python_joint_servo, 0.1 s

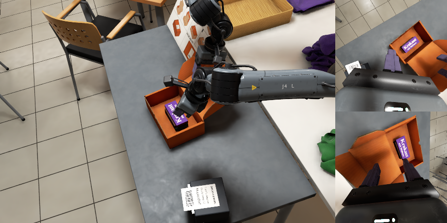R joints 51 48 -88 118 -65 -54 -97, 371 -196 209, 34 -3 -94, 85 -43 32, 64. L joints 48 4 -53 66 -60 -37 -129, 564 -99 268, 24 -45 -86, -88 -47 0, 0. Torso joints 617. Base. Camera 890 414 1052, -30 -54 -79, -79 61 -11
right.servo_j([0.883, 0.838, -1.543, 2.060, -1.131, -0.944, -1.692])
right.gripper.move(0.064)
left.servo_j([0.836, 0.075, -0.933, 1.144, -1.040, -0.651, -2.246])
left.gripper.move(0.000)
torso.move(0.617)
base.move(0.000, 0.000, 0.000)

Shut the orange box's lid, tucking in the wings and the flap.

right.servo_j([0.816, 0.831, -1.633, 2.165, -1.127, -1.173, -1.654])
left.servo_j([0.794, 0.075, -0.972, 1.126, -1.003, -0.591, -2.357])
